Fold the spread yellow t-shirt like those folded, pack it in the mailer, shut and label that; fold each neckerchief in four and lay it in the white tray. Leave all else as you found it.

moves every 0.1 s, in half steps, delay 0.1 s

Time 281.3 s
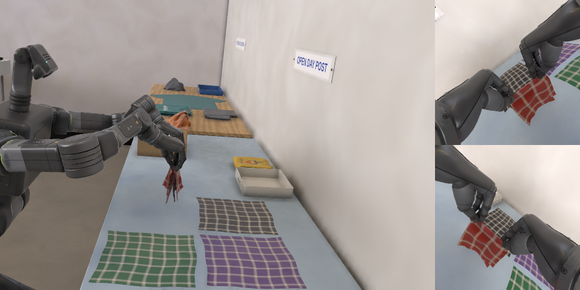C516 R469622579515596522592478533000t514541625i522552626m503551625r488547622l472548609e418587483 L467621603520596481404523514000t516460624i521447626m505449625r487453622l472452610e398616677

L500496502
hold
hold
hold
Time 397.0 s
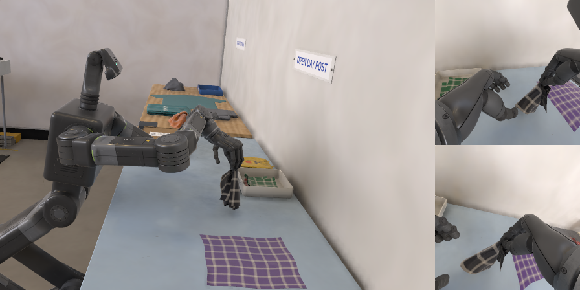C516 R523622594526596504590477462000t514542624i523549625m504550626r487547622l473549609e471593525 L517628622516572432401509486056t514488625i522418625m504417625r487417622l472415609e442648693

L495524458510480499500
L499526460508482499500
L503530464
L506532470502496500500
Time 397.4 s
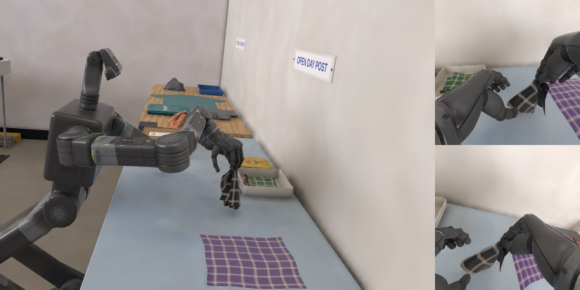C516 R523622594526596504590477462000t514542624i523549625m504550626r487547622l473549609e471593525 L517634614525576440404511474056t514488625i521418625m504417625r487417622l472415609e444650686

L508528479
L507520484
L503510492
hold
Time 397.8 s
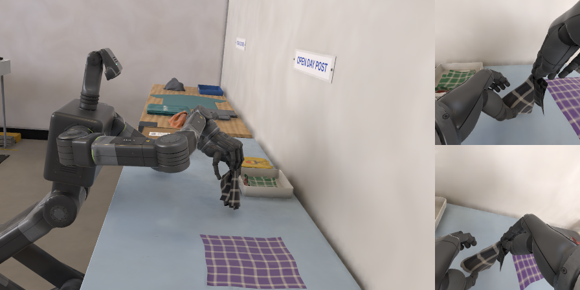C516 R524622594526596504590477462000t514542624i523549625m504550626r487547622l473549609e471593525 L519639610525576440404510473056t514488625i522418625m504417625r487417622l472415609e444652683

hold
hold
Lt501496500i500505500m500505500r500505500l500505500
hold
Lt500496500i500505500m500505500r500505500l500504500
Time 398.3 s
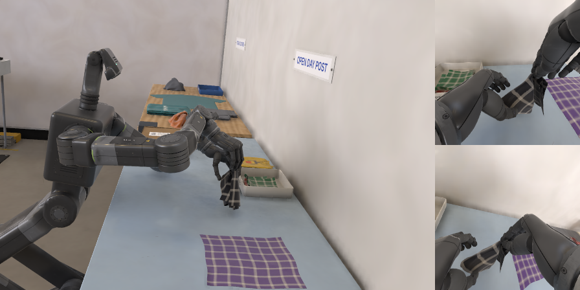C516 R523622594526596504590477462000t514542624i523549625m504550626r487547622l473549609e471593525 L519639610525576440404510473051t515487625i521420625m504420625r487420622l472419609e444653682

Lt500496500i500505500m500505500r500505500l500505500
Lt500496500i500505500m500505500r500505500
L498498500t500496500i500505500m500505500r500505500l500505500
Lt500496500i500505500m500505500r500505500l500505500
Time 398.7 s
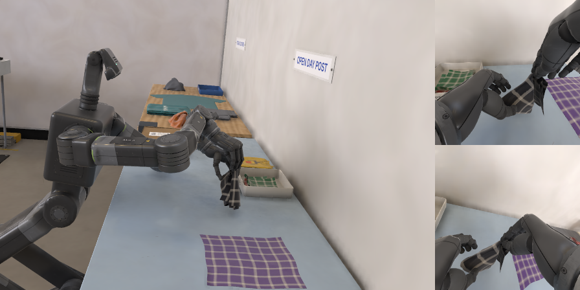C516 R523622594526596504590477462000t514542624i523549625m504550626r487547622l473549609e471593525 L519639610525576440404510473040t515482625i521427625m504426625r487426622l472424609e444653682

Lt500495500i500505500m500505500r500505500l500505500
Lt500495500i500505500m500505500r500505500l500505500
Lt500495500i500505500m500505500r500505500l500505500
Lt500495500i500505500m500505500r500505500l501505500
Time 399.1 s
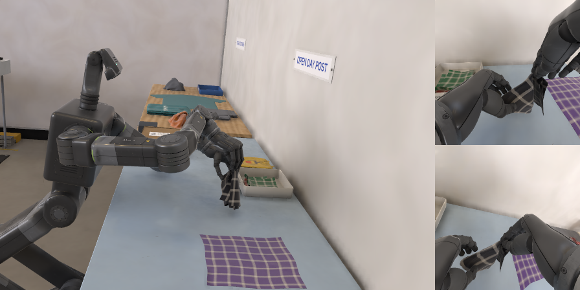C516 R523622594526596504590477462000t514542624i523549625m504550626r487547622l473549609e471593525 L519639610525576440404510473028t515476625i521433625m504433625r487433622l472431609e444653682

Lt500495500i500505500m500505500r500505500l501506500
Lt500494500i500505500m500505500r500505500l500506500
Lt500494500i500505500m500505500r500505500l500505500
Lt500494500i500505500m500505500r500505500l500505500
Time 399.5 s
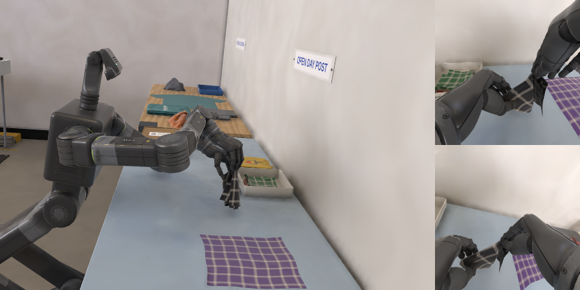C516 R523622594526596504590477462000t514542624i523549625m504550626r487547622l473549609e471593525 L519639610525576440404510473016t515470625i521439625m504439625r487439622l472438609e444653682

Lt500494500i500505500m500505500r500505500l500506500
Lt500494500i500506500m500505500r500506500l500506500
Lt500494500i500506500m500505500r500506500l500506500
Lt500494500i500506500m500505500r500506500l500506500
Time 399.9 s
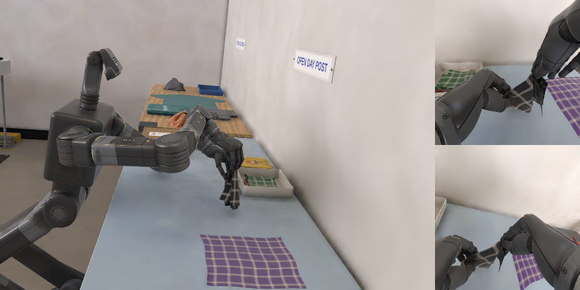C516 R523622594526596504590477462000t514542624i523549625m504550626r487547622l473549609e471593525 L519639610525576440404510473002t515463625i522446626m504446625r487446622l472445609e444653682

Lt500493500i499507499m500505500r500506500l500505500
Lt500491499m500506500
Lt500491497i499507498m500503498
Lt501482494i499511496m500506497
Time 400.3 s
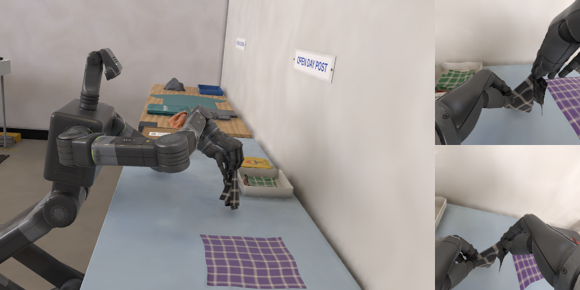C516 R523622594526596504590477462000t514542624i523549625m504550626r487547622l473549609e471593525 L519639610525576440404510473000t515462627i521447626m504448627r487453622l472451610e444653682

Lt502475491i498515494m500508496
Lt502474491i498515494
Lm501508496
hold
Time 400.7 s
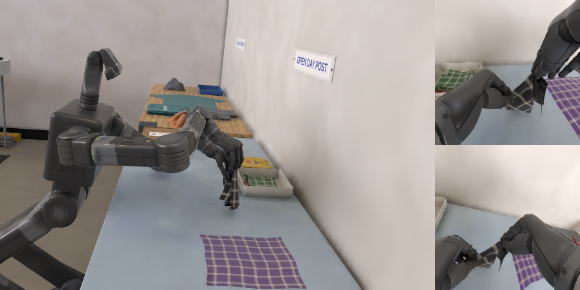C516 R523622594526596504590477462000t514542624i523549625m504550626r487547622l473549609e471593525 L519639610525576440404510473000t514462626i520447626m503449627r487453622l472451610e444653682

hold
hold
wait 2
R498496500500496498500 L498496504500504500500
R498496502500490498500 L500492506500508498500
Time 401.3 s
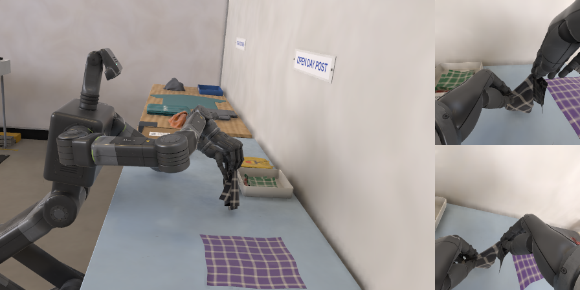C516 R523622594526596504590477462000t514542624i523549625m504550626r487547622l473549609e471593525 L519639610525576440404510473000t514462626i520447626m503449627r487453622l472451610e444653682

R496494504500484500500 L501490510502512498500
R496494504500480500500 L499488510502514498500e502486524
R496494504500478500500 L499486512502516498500
R498496504500476500500 L499486514502518498500
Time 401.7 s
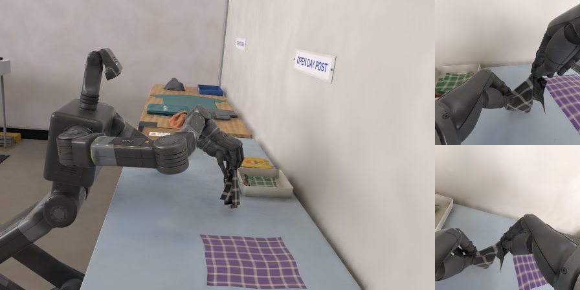C516 R523622594526596507593477471000t514542624i523549625m504551626r487547622l473549609e470594522 L519638611521576439403512480000t514462626i520447626m503449627r487453622l472451610e444651685

R498494506500476500500 L499486512502518496500
R498494504500476500500 L499486512502516496500
R496494504500476500500 L499484512504516496500
R496494504500476500500e490500475 L501484512506514498500
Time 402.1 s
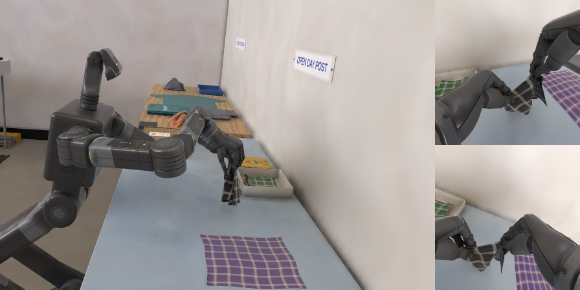C516 R523621595525596510596477486000t514542624i523549625m503551626r487547622l473549609e469595518 L519636614516577438401514492000t514462626i520447626m503449627r487453622l472451610e444648689

R498494504502476500500 L499484512508514497500
R498494504502476500500 L499484510508512497500
R498496504500478500500 L499484510508512497500
R496494506500476500500 L499484510508512499500
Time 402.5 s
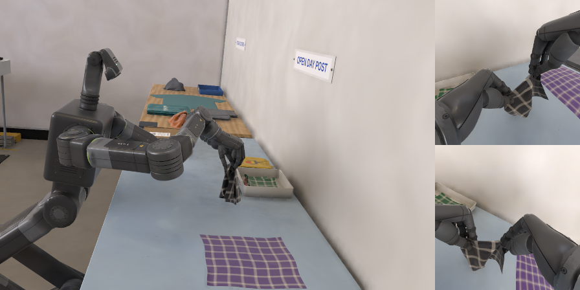C516 R523621596522596515597477502000t514542624i523548625m503551626r487547622l473549609e467595513 L519633616511580441401516502000t514462626i520447626m503449627r487453622l472451610e445645692

R498494506500476500500 L499484510510512497500
R498494504500476500500 L499482510512510495500
R498494504500478500500 L499482510514508495500
R498494504500478500500 L499480510516506495500
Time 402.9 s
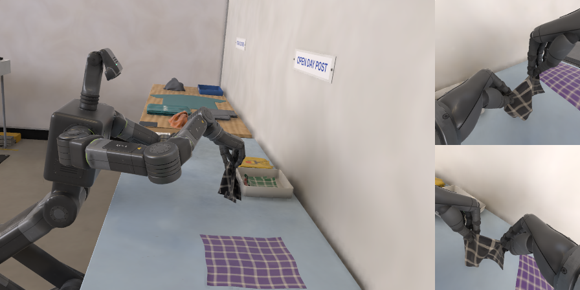C516 R523620598519596518596477518000t514542624i523548625m503551626r487547622l473549609e466597510 L519631618508584446402517511000t514462626i520447626m503449627r487453622l472451610e447641693

R498494506500476500500 L497480510517504493500
R496494506500476500500m501489494 L497480508517504493500
R496494506500482498500 L497480508519504493500
R498492506500488498500 L500480506521502494500
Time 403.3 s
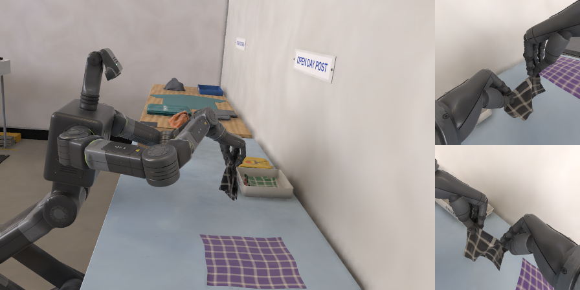C516 R522619599516597521592478534000t514543624i523548625m503551626r487547622l473549609e465598508 L519627620510589456403519517000t514462626i520447626m503449627r487453622l472451610e449636694

R498494506500494500500 L498480506521500492500
R496494506 L498482506521498492500
R496494506 L498480506521496492500
R496492506 L498480506521496492500
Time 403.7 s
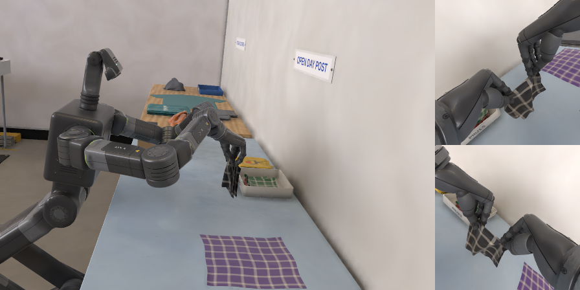C516 R522619600515596522589478539000t513543624i523548625m501550626r487547622l473549609e465598508 L519624622514594469404521520000t514462626i520447626m503449627r487453622l472451610e451631694

R498494506 L498484504519498493500
R498496504 L498488504512498497500
L498494502506498498500
hold
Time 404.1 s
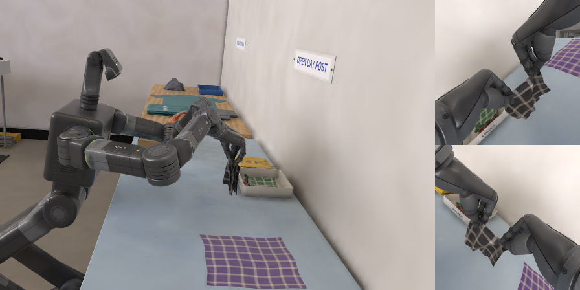C516 R522618601515596522590477538000t513543624i523548625m501550626r487547622l473549609e465598509 L520621623519596481405522521000t514462626i520447626m503449627r487453622l472451610e453626692

hold
hold
hold
hold
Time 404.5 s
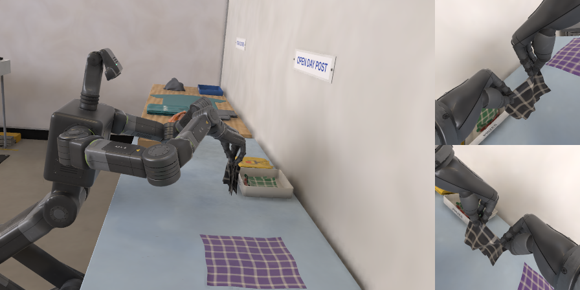C516 R522618601515596522590477538000t513543624i523548625m501550626r487547622l473549609e465598509 L520621623519596482405523520000t514462626i520447626m503449627r487453622l472451610e454626692

hold
B500504500
B500514500
B500528500
B500542500
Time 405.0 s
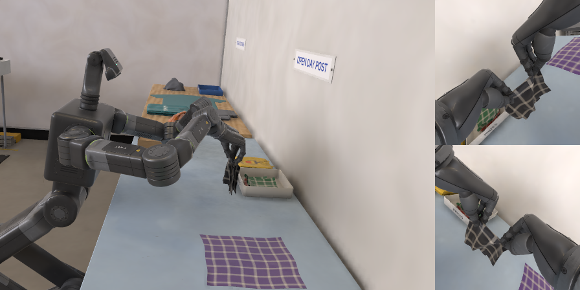C516 R522618603515596522590477538000t513543624i523548625m501550626r487547622l473549609e465598511 L519621625519597482405522520000t514462626i520447626m503449627r487453622l472451610e453626694

R495496514498498500500 B501552501
Re496494494 L497496508 B501560501
B501564501
B500563500
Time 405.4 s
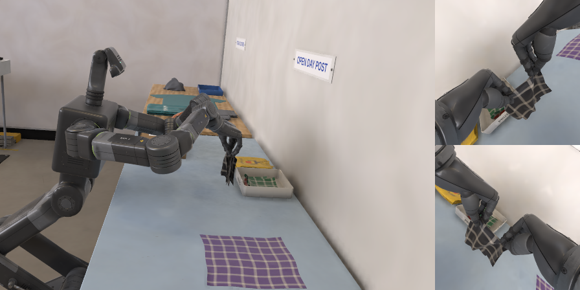C516 R519618627515597521589478539000t513543624i523548625m501550626r487547622l473549609e464597532 L518621649519596482405523520000t514462626i520447626m503449627r487453622l472451610e451626715

B501560500
B501552500
B501542501
B500530501
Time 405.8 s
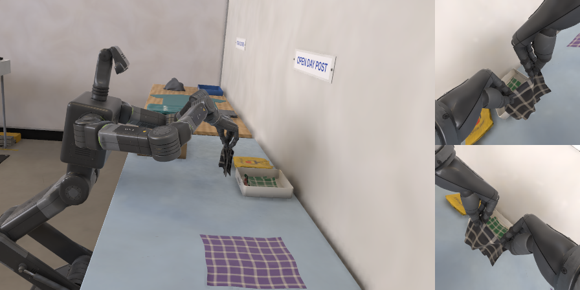C516 R517618651515597521589478539000t513543624i523548625m501550626r487547622l473549609e461597556 L516621673519596481405523520000t514462626i520447626m503449627r487453622l472451610e450626739

R499498492 B500516500
hold
hold
hold
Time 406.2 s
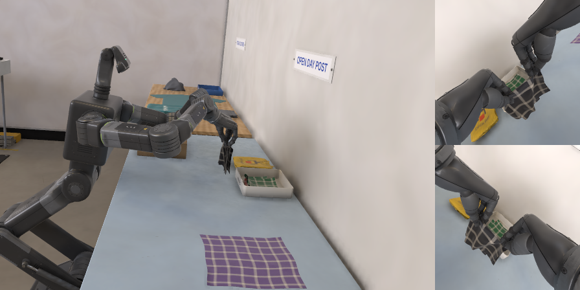C516 R517618656515597521589478539000t513543624i523548625m501550626r487547622l473549609e460597564 L515621679519596482405523520000t514462626i520447626m503449627r487453622l472451610e449626747

hold
hold
hold
hold
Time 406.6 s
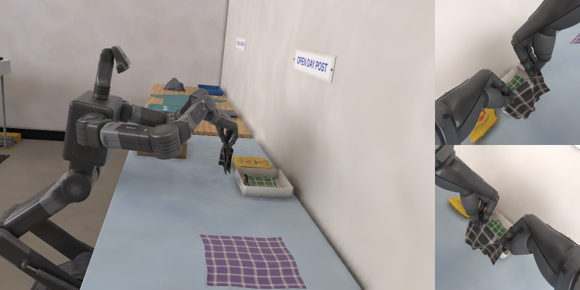C516 R517618656515597522589478539000t513543624i523548625m501550626r487547622l473549609e461597564 L515621679519596482405523520000t514462626i520447626m503449627r487453622l472451610e449626747

hold
hold
hold
hold
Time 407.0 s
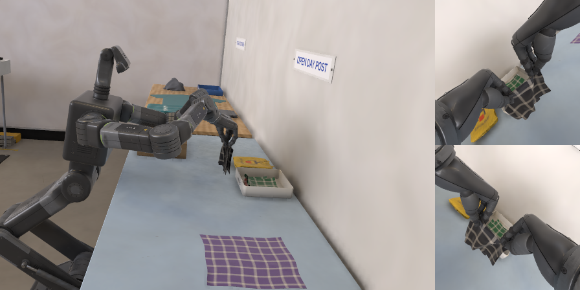C516 R517618656515597522589478539000t513543624i523548625m501550626r487547622l473549609e461597564 L515621678519596482405523520000t514462626i520447626m503449627r487453622l472451610e449626747

R512496501500500498500 L512496503500500498500
R528492502500500494500t505527487i496484492m503490495 L528492504500500494500
R546492504501500490500t504524489i497486493m503491495 L546490506501500490500
R556490502501500488500t504522491i497487494m503491496 L556490506501500488500
